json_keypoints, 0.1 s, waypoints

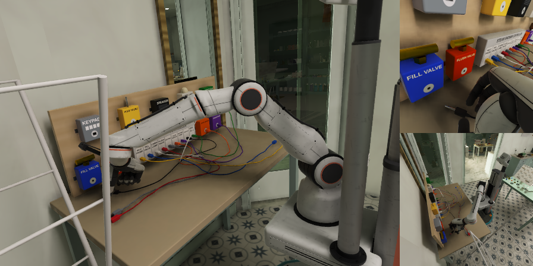R 682 414 26, 37 21 -91, 49 -87 0, 16, tips 24 40 155, 24 93 157, 9 62 105, -14 57 94, -30 55 85. Base. Camera -161 821 485, 65 -70 -30, -75 -65 -10
{"arm": {"points": [637.7, 388.8, 134.9, 673.0, 429.4, 26.1, 690.7, 397.9, 26.1], "thumb": [23.9, 39.9, 154.8], "index": [24.4, 93.0, 156.6], "middle": [9.0, 61.6, 105.2], "ring": [-13.8, 57.2, 93.8], "little": [-30.4, 55.4, 84.6]}, "base": [0.0, 0.0, 0.000]}

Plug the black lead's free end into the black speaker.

{"arm": {"points": [639.0, 387.3, 130.9, 675.4, 425.8, 22.1, 690.9, 398.5, 22.1], "thumb": [23.9, 43.3, 154.3], "index": [24.4, 90.5, 156.1], "middle": [8.9, 61.7, 104.9], "ring": [-13.8, 57.0, 93.5], "little": [-30.2, 55.5, 84.6]}, "base": [0.1, 0.0, 0.000]}
